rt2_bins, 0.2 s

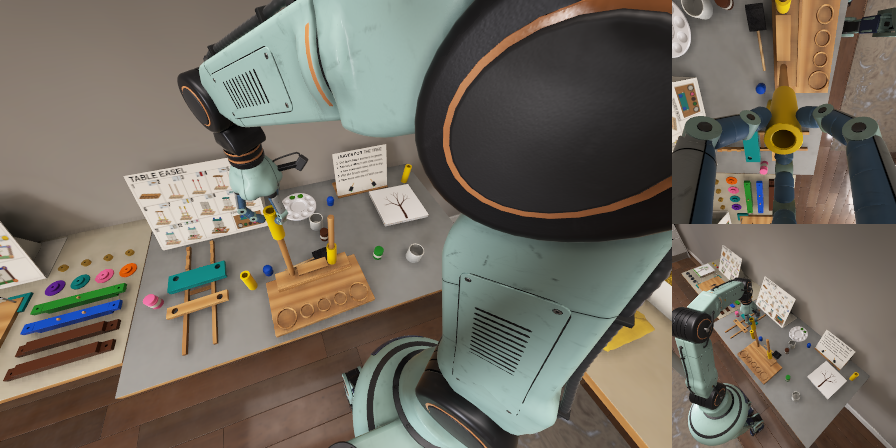R 391 231 1176, -1 -4 -100, -89 46 -1, 27, tips 0 -22 146, 18 10 146, -18 11 146. Base. Head -17 53. Camera 40 188 1562, 58 -18 -79, -30 -96 0

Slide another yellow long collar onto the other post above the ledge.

0 128 128 110 128 128 128 234 128 126 129 129 130 129 126 129 129 128 128 128 128 128
